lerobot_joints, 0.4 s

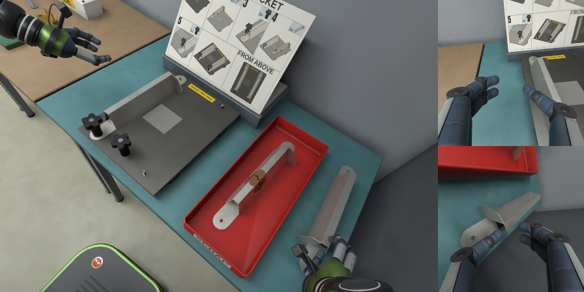R joints 44 1 81 14 -76 -34, 493 -486 41, 80 -8 -59, 56 -22 79, 26, tips 0 -22 146, 12 21 147, -12 21 146. L joints 23 -5 98 56 -81 28, 564 266 145, 80 -9 -60, -21 -97 -13, 39, tips 0 28 145, 12 -28 147, -12 -28 146. Torso joints 844. Base. Camera 237 -289 568, 52 23 -82, 55 -83 12
{"right_j1.pos": 44.0, "right_j2.pos": 1.2, "right_j3.pos": 81.3, "right_j4.pos": 14.1, "right_j5.pos": -75.6, "right_j6.pos": -34.4, "right_grip.pos": 21, "right_thumb_x.pos": 0.0, "right_thumb_y.pos": -22.2, "right_thumb_z.pos": 145.7, "right_index_x.pos": 11.5, "right_index_y.pos": 20.8, "right_index_z.pos": 146.6, "right_middle_x.pos": -11.5, "right_middle_y.pos": 20.9, "right_middle_z.pos": 146.4, "left_j1.pos": 22.8, "left_j2.pos": -5.3, "left_j3.pos": 97.9, "left_j4.pos": 56.5, "left_j5.pos": -81.5, "left_j6.pos": 28.4, "left_grip.pos": 31, "left_thumb_x.pos": 0.0, "left_thumb_y.pos": 28.3, "left_thumb_z.pos": 145.3, "left_index_x.pos": 11.5, "left_index_y.pos": -27.9, "left_index_z.pos": 146.8, "left_middle_x.pos": -11.5, "left_middle_y.pos": -27.8, "left_middle_z.pos": 146.4, "t1.pos": 844.5, "forward.pos": 0.0, "left.pos": 0.0, "turn_left.pos": 0.0}

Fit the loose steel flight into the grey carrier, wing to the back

{"right_j1.pos": 41.3, "right_j2.pos": 7.1, "right_j3.pos": 67.5, "right_j4.pos": 19.4, "right_j5.pos": -63.0, "right_j6.pos": -37.2, "right_grip.pos": 19, "right_thumb_x.pos": 0.0, "right_thumb_y.pos": -19.6, "right_thumb_z.pos": 145.6, "right_index_x.pos": 11.5, "right_index_y.pos": 18.8, "right_index_z.pos": 146.5, "right_middle_x.pos": -11.5, "right_middle_y.pos": 19.0, "right_middle_z.pos": 146.4, "left_j1.pos": 22.1, "left_j2.pos": 4.8, "left_j3.pos": 89.2, "left_j4.pos": 50.4, "left_j5.pos": -89.3, "left_j6.pos": -9.5, "left_grip.pos": 18, "left_thumb_x.pos": 0.0, "left_thumb_y.pos": 17.2, "left_thumb_z.pos": 143.1, "left_index_x.pos": 11.5, "left_index_y.pos": -18.0, "left_index_z.pos": 145.2, "left_middle_x.pos": -11.5, "left_middle_y.pos": -19.0, "left_middle_z.pos": 144.9, "t1.pos": 844.5, "forward.pos": -0.1, "left.pos": 0.1, "turn_left.pos": 0.0}
